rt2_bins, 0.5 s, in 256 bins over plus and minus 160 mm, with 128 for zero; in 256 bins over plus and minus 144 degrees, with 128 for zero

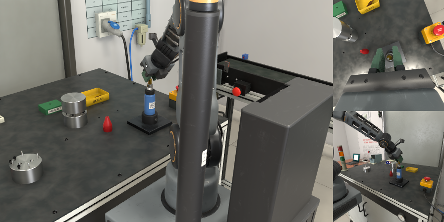R 453 -240 197, 64 -17 -75, -24 -97 1, 22. Base. Camera -399 625 660, 59 -67 -44, -74 -67 3

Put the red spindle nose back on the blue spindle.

0 126 157 153 130 134 128 127 128 128 128
